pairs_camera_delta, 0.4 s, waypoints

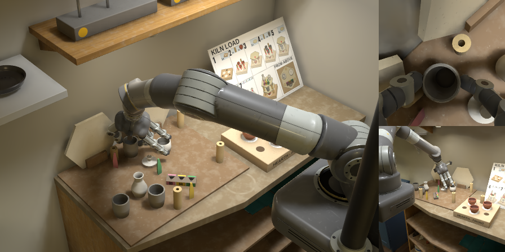R -198 49 1738, -14 49 86, 99 15 8, 47, tips 0 -37 176, 30 122 159, 0 33 178, -30 122 159. Base. Camera 1163, 1 -80 -60

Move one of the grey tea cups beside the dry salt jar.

position x=+0 y=-24 z=-18 rotation rx=-0.1 ry=-0.6 rz=-0.7 grip=-17 thumb thumb_x=+0 thumb_y=+10 thumb_z=-2 index index_x=+0 index_y=-13 index_z=+10 middle middle_x=+0 middle_y=-14 middle_z=-3 ring ring_x=+0 ring_y=-12 ring_z=+10 | base forward=+1 left=+0 turn_left=+0.0
